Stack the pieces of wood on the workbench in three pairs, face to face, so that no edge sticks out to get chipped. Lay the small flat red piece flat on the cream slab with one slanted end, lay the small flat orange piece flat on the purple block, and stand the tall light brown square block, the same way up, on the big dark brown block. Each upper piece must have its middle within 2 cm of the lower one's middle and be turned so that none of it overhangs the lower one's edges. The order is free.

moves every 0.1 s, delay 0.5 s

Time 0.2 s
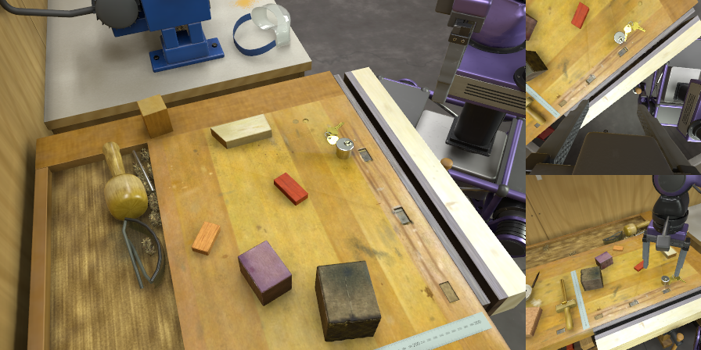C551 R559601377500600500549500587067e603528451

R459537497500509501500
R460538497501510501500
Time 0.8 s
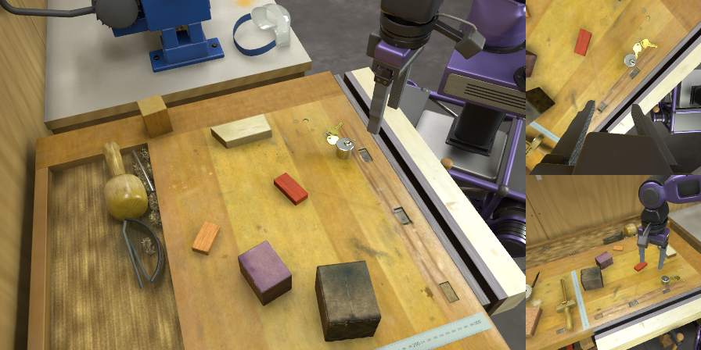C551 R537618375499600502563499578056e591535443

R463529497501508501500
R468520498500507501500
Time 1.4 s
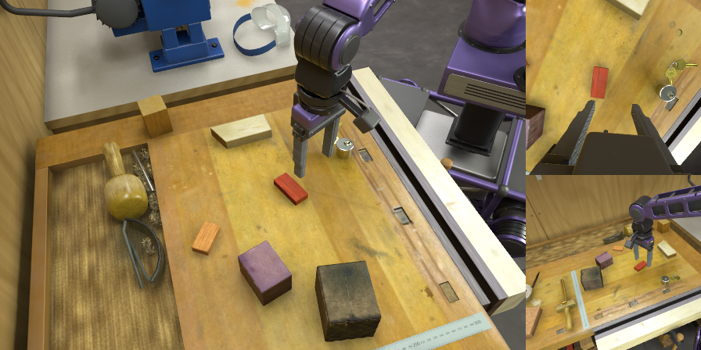C551 R511642373497600505577499563056e573554431

R501502499
R500513499
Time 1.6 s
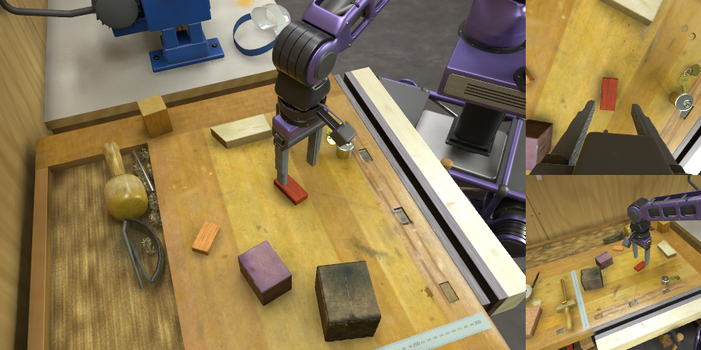C551 R504645373497600505580499560056e568561429

R499524500
R499527501
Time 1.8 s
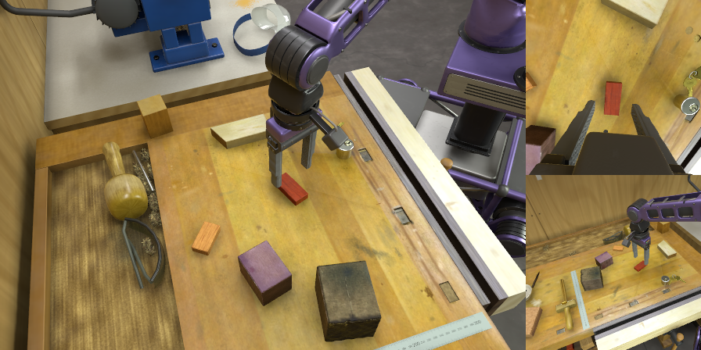C551 R503646373497600505581500559056e567563428

R500522501
R500513500
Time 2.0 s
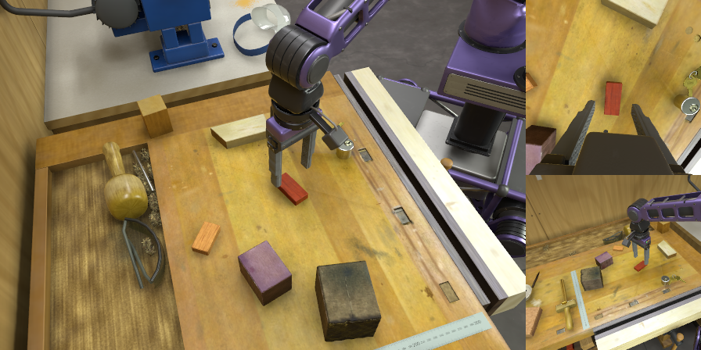C551 R503646373497600505581500559056e567563428

R500506500
R501502500
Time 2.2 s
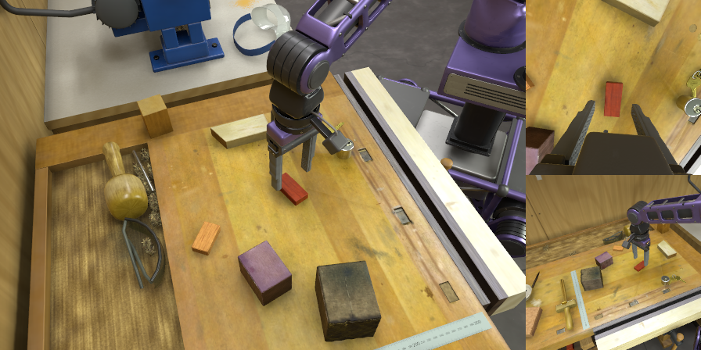C551 R503649373497600505581500559056e567564428

hold
hold
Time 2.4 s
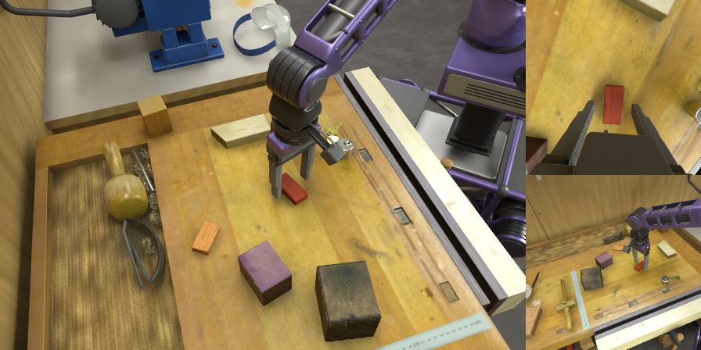C551 R503655373497600505581500559056e566566427

R500500500500499501461
hold
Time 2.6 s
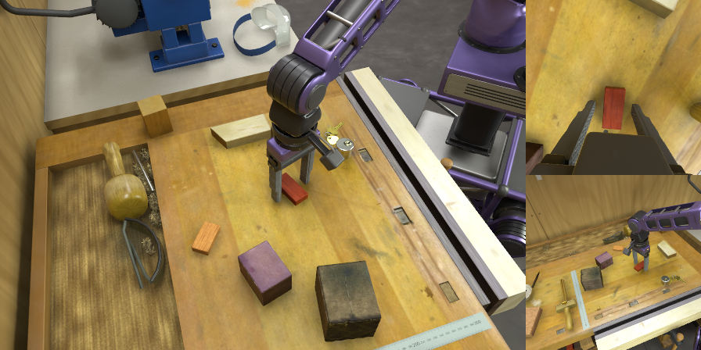C551 R503657373497600505581500559056e565567427

R500500500500500500500
hold
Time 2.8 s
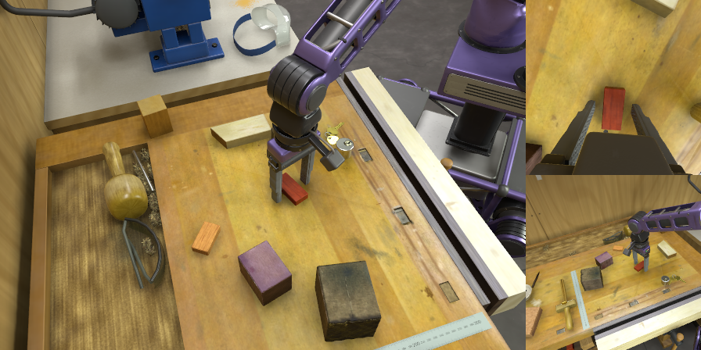C551 R503658373497600505581500559056e565567427

hold
hold
hold
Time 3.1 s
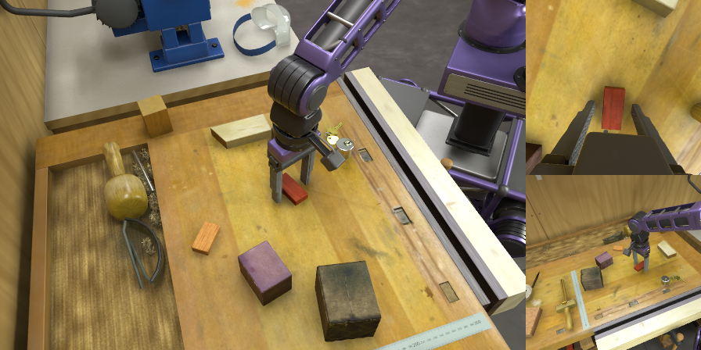C551 R503658373496600505580500559051e566567427

hold
R499490501500498500500
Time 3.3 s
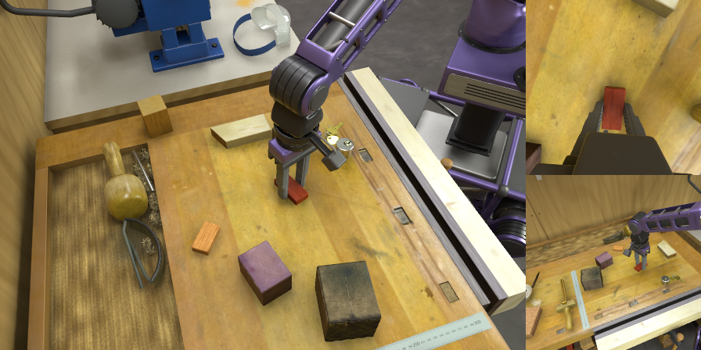C551 R503658373496600505580500560029e566567427

R498480503500495500500
R495477508500490500500
R492482512500485500500
R490486516500482500500
